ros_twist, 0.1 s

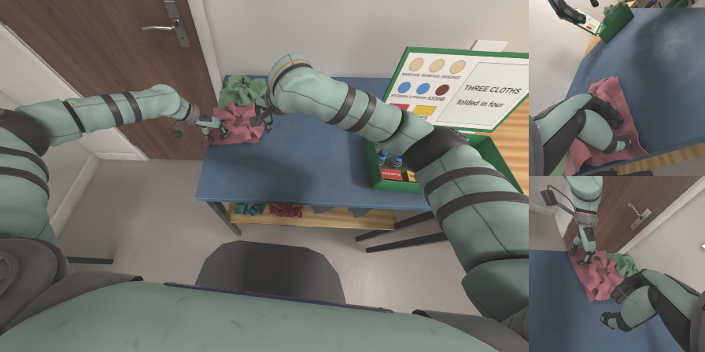R 490 48 969, 0 0 -100, 86 50 0, 26, tips 13 20 104, 17 58 105, 4 59 105. L 538 229 833, 0 0 -100, -38 92 0, 21, tips 12 -22 104, 18 -56 105, 3 -56 105. Base. Head 6 54. Camera 133 8 1340, 46 6 -88, 10 -99 -1

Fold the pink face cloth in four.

right_twist: {linear: {x: 0.000, y: 0.000, z: 0.000}, angular: {x: 0.00, y: 0.00, z: 0.00}}
right_gripper: {position: 0.026}
right_thumb: {thumb_x: 0.000, thumb_y: 0.000, thumb_z: 0.000}
right_index: {index_x: 0.000, index_y: 0.000, index_z: 0.000}
right_middle: {middle_x: 0.000, middle_y: 0.000, middle_z: 0.000}
left_twist: {linear: {x: 0.000, y: 0.000, z: 0.000}, angular: {x: 0.00, y: 0.00, z: 0.00}}
left_gripper: {position: 0.014}
left_thumb: {thumb_x: 0.000, thumb_y: -0.022, thumb_z: 0.001}
left_index: {index_x: 0.000, index_y: 0.020, index_z: 0.000}
left_middle: {middle_x: 0.000, middle_y: 0.019, middle_z: 0.000}
cmd_vel: {linear: {x: 0.000, y: 0.000}, angular: {z: 0.00}}
head: {pan: 0.00, tilt: 0.00}
